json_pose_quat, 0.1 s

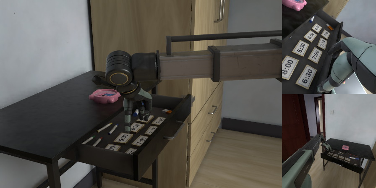R 371 547 126, 0 0 -100, 66 -75 0, 85, tips 15 -3 124, 23 97 126, 6 96 126, -10 40 66. Camera -449 830 521, 89 -33 -33, -35 -94 -2
{"arm": {"position": [0.371, 0.547, 0.126], "rotation": [0.000, -0.935, -0.353, -0.002], "gripper": 0.085, "thumb": [0.015, -0.003, 0.124], "index": [0.023, 0.097, 0.126], "middle": [0.006, 0.096, 0.126], "ring": [-0.010, 0.040, 0.066]}}

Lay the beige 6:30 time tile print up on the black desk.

{"arm": {"position": [0.377, 0.554, 0.113], "thumb": [0.015, -0.004, 0.124], "middle": [0.006, 0.097, 0.126], "ring": [-0.010, 0.040, 0.067]}}
